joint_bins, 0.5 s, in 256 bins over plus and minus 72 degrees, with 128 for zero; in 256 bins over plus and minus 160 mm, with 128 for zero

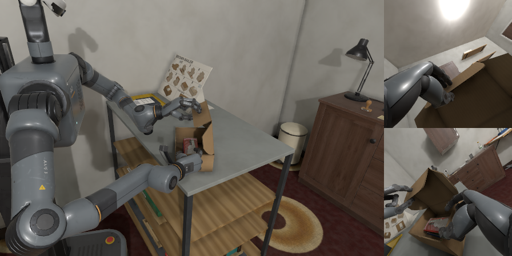R joints 3 61 -37 123 44 -3 83, 507 -92 911, 8 96 -26, 100 -8 1, 27, tips 16 17 123, 26 77 125, 6 44 75, -13 40 67. L joints 30 48 -64 117 -60 -60 104, 559 31 1014, 89 -17 -41, -40 8 -91, 22, tips 16 -33 123, 26 -69 126, 6 -74 128, -13 -42 58. Torso joints 620. Base. Camera 306 -894 1447, 23 86 -46, 97 -23 5

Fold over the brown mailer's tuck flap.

127 128 128 128 128 128 128 95 128 128 128 128 128 128 128 128 128 128 128 128 129 125 125 118 118 128 139 85 128 133 128 128 126 127 128 127 126 128 129 133 128 128 128 128
